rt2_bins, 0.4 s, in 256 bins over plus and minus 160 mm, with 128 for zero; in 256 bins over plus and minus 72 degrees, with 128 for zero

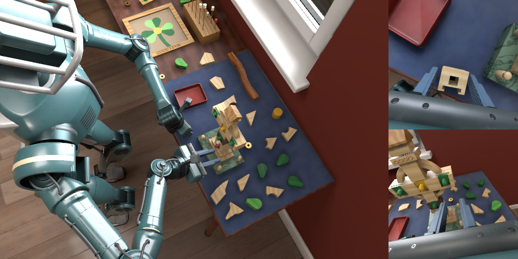R 486 -162 230, 86 28 -43, 31 -95 0, 26. L 421 41 24, 29 19 -94, 53 -85 0, 62. Base. Camera 317 -513 1284, 10 39 -91, 99 -14 5

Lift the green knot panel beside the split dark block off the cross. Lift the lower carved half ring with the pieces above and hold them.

0 128 128 128 128 128 128 195 128 128 134 128 128 128 111 128 128 128
